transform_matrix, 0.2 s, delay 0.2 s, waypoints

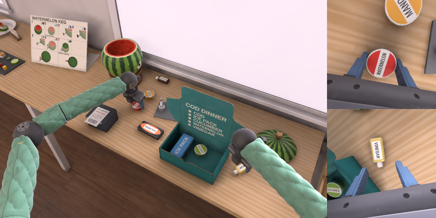R 826 -221 93, 21 -5 -98, -45 -89 -6, 60. L 989 397 21, 18 -1 -98, -6 -100 -1, 57. Base. Camera 135 -272 1095, 60 35 -72, 47 -88 -5
right matrix: 0.867 -0.451 0.211 0.826 -0.452 -0.891 -0.046 -0.221 0.208 -0.056 -0.976 0.093; gripper: 0.060
left matrix: 0.981 -0.065 0.182 0.989 -0.065 -0.998 -0.007 0.397 0.182 -0.005 -0.983 0.021; gripper: 0.057
base: 0.000 0.000 0.000

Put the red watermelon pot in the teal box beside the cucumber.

right matrix: 0.866 -0.454 0.210 0.825 -0.455 -0.889 -0.047 -0.224 0.209 -0.055 -0.976 0.091
left matrix: 0.983 -0.073 0.167 0.989 -0.072 -0.997 -0.013 0.398 0.167 0.000 -0.986 0.017; gripper: 0.054
base: -0.001 0.000 -0.001
